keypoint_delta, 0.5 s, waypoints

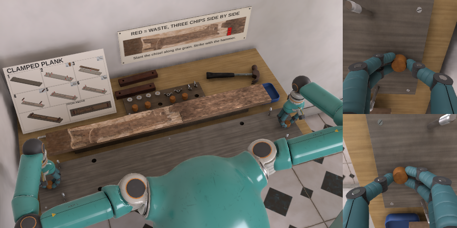R 515 1353 1086, 0 100 0, -96 0 -30, 18, tips 0 -18 145, 12 17 146, -12 16 146. L -467 1352 775, -1 100 -1, -95 -1 -30, 17, tips 0 18 145, 12 -15 146, -12 -17 146. Base. Camera 1376, 0 77 64, 100 0 0

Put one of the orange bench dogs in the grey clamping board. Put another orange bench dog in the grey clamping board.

R500496500486499496514499505t500521490i500482493m500484493 L501496501514500505486500496t500471484i500521491m500523490 B500500500
